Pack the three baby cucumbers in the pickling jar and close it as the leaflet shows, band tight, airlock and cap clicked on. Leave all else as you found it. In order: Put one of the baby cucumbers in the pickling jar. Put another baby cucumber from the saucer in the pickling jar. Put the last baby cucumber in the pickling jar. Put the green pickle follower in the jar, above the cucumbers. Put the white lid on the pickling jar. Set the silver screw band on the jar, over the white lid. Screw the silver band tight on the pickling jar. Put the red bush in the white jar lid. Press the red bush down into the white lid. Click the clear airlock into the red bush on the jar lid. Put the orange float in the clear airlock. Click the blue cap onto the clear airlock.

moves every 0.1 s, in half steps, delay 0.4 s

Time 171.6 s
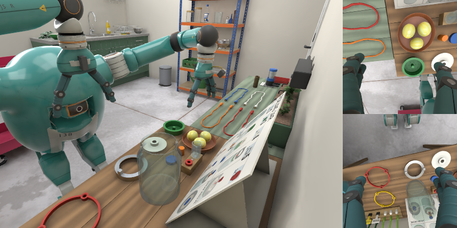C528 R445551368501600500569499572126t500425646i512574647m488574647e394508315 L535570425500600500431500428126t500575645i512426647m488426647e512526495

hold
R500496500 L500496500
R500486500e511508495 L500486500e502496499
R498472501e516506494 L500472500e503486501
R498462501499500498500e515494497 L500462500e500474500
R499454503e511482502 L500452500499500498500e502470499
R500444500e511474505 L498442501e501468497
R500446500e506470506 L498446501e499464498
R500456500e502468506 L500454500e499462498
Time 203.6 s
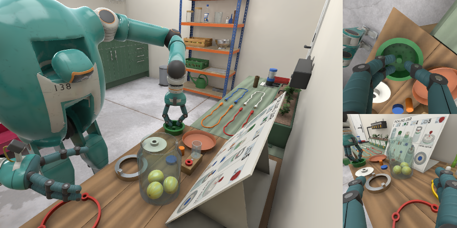C528 R449581335595518527527500404126t500425646i512574647m488574647e320553315 L509603429500600500600500492013t500515645i512485647m488486647e505525500

Lt500496498i500503498m500503498
Lt500492495i500506496m500506496
Lt500489495i500508496m500508496
L500496500
L500474496i500508497m500508497
L500450487
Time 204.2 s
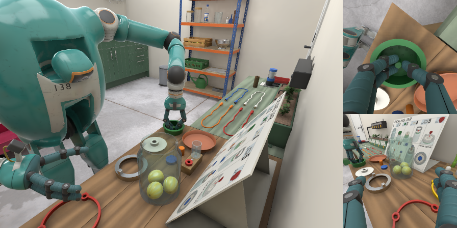C528 R449581335595518527527500404126t500425646i512574647m488574647e320553316 L509606429500600500600500492004t500511645i512490647m488490647e504527500

L497430463
L492422441
L489422427
L490426420
L489430413
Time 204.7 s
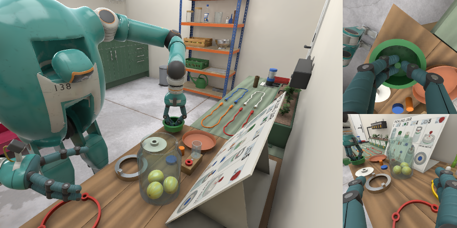C528 R449581336595517527527500404126t500425646i512574647m488574647e320553316 L508595423500600500600500492002t500510645i512491646m488491646e506523498

L489432413
L488432412
L488434412
L488436412
L488440412
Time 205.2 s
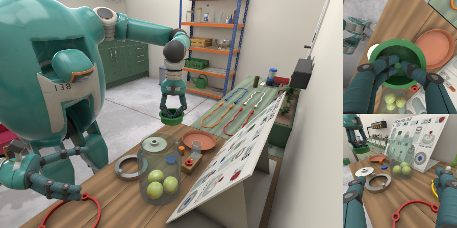C528 R449581335595518526527500404126t500425646i512574647m488574647e320553316 L505575401500600500600500492002t500510645i512491646m488491646e512521478

L487448405
L487456401
L485468397
L484478394
L485484396
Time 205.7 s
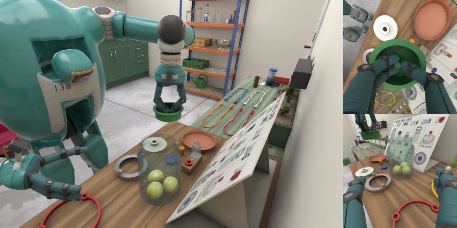C528 R449581336595518526527500404126t500425646i512574647m488574647e320553315 L502561380500600500600500492002t500510645i512491646m488491646e513515453

L485486402
L489490422
L492492446
L497496472
hold
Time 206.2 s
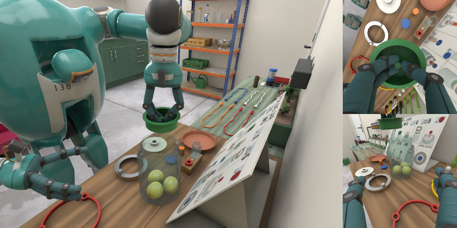C528 R449581335595518526527500404126t500425646i512574647m488574647e320553315 L498554350500600501600501492002t500510645i512491646m488491646e504509425

hold
hold
L503514510
L503526519499498503500
L504532521
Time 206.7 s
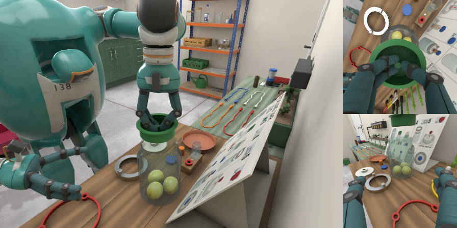C528 R449581335595518527527500404126t500425646i512574647m488574647e320553316 L497553345500600500600500492002t500510645i512491646m488491646e500508419

L503530514501500502500
L501528506
L499526503
L500524500
L500522500
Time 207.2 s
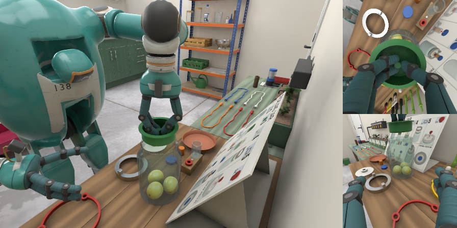C528 R449581336595518527527500404126t500425646i512574647m488574647e320553316 L498559348499600500600501493002t500510645i512491646m488491646e502512422

L500514500
hold
hold
hold
L500512500
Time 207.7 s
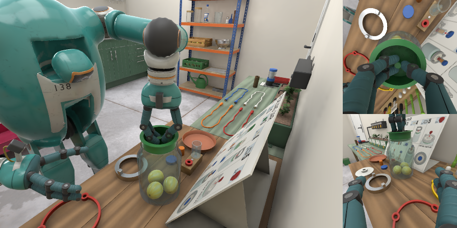C528 R449581335595518527527500404126t500425646i512574647m488574647e320553316 L498565349498600500600502493002t500510645i512491646m488491646e502515423

L500522500
L498526501
L500522500
L500514500
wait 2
L500502500i500507497
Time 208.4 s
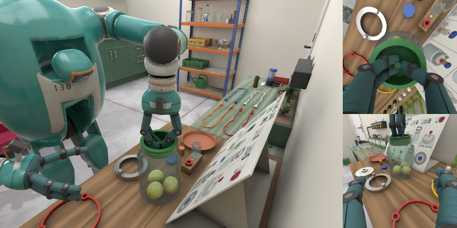C528 R449581335595518527527500404126t500425646i512574647m488574647e320553316 L498569349498600500600502493002t500510645i512491646m488491646e502517423

L500498500t500495497i500504498m500504498
Lt500502500i500498500m500498500
Lt500506501i500495501m500494501
Lt500507501i500494501m500494501
L500494500i500494501m500494501
L500478500t500503500i500496500m500496500
L499458503t500503500i500496500m500496500
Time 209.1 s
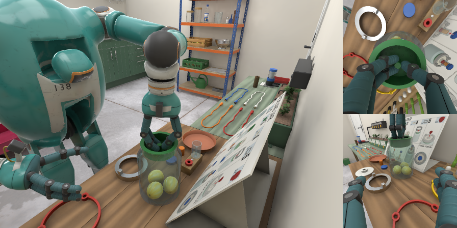C528 R449581335595518527527500404126t500425646i512574647m488574647e320553316 L498570349498600500600502493008t500513645i512488646m488488646e502517423

L497450515t500511500i500489500m500489500
L495452534500498500500t500515500i500485500m500485500
L488472565500496500500i500488500
L485496589500494500500
L482520601500494500500
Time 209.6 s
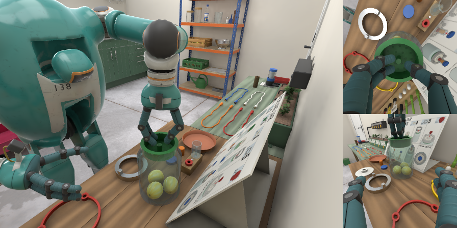C528 R449581335595517527527500404126t500425646i512574647m488574647e320553316 L497561351499600500600501493026t500522646i512479647m488479647e503513424

L482534601501494502500
L482546597501494502500
L484554591502494499500
L484560587502494499500
L484566582501494502500
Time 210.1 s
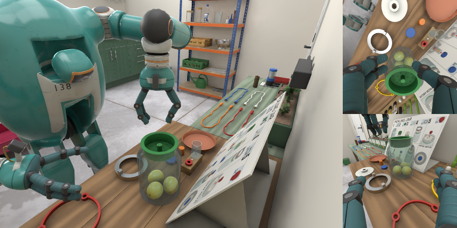C528 R449581336595518527527500404126t500425646i512574647m488574647e320553316 L494563372499600499600501498046t500532645i512469647m488469647e511516445

L487570574501494502500
L488572565500494500500
L492562542
L495548521500498500500
L499526507
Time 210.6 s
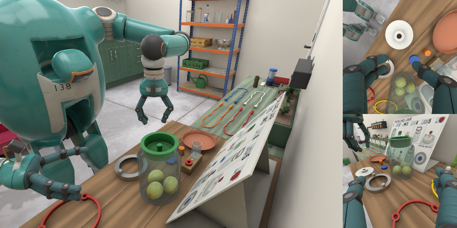C528 R449581336595518527527500404126t500425646i512574647m488574647e320553316 L490580395500600500600500503046t500532645i512469647m488469647e512525467

hold
hold
L499500498
L499504498
L502522499
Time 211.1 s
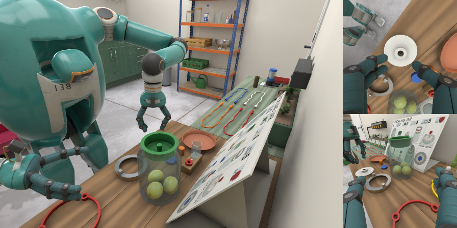C528 R449581335595518527527500404126t500425646i512574647m488574647e320553316 L489590401500600500600500506046t500532645i512469647m488469647e511530473

L503542501
L504554503
L504556503t500496500i500505500m500505500
L500548500t500488500i500513500m500513500
L498538501t500488500
L500520500t500498499i500502499m500502499
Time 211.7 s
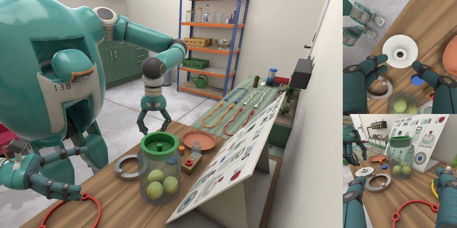C528 R449581335595518527527500404126t500425646i512574647m488574647e320553316 L489596401500600500600500505046t500532645i512469647m488469647e510534473

Lt500494498i500506498m500505498
Lt500488496i500510497m500509497
L500502500t500483494i500514496m500513496
hold
Lt500485495
